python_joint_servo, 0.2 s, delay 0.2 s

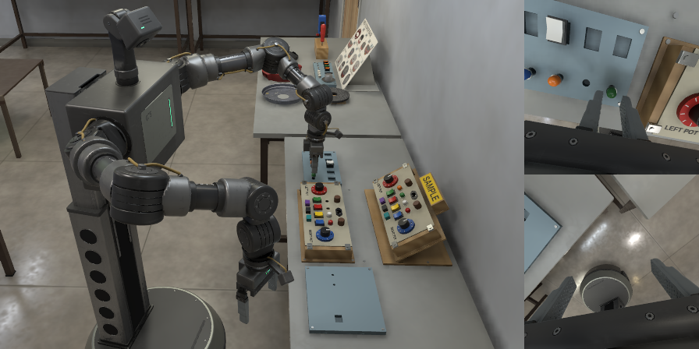R joints 114 46 -125 96 -71 14 -24, 535 -404 179, 0 0 -100, -32 -95 0, 110. L joints 96 44 -119 87 -65 6 -34, 546 394 65, 0 0 -100, 22 -98 0, 26. Torso joints 742. Camera 738 -1207 1069, -20 82 -54, 97 24 0
right.servo_j([1.993, 0.808, -2.183, 1.667, -1.246, 0.253, -0.427])
right.gripper.move(0.110)
left.servo_j([1.678, 0.772, -2.080, 1.526, -1.138, 0.098, -0.595])
left.gripper.move(0.026)
torso.move(0.742)

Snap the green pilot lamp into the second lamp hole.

left.servo_j([1.637, 0.763, -2.082, 1.503, -1.107, 0.080, -0.603])
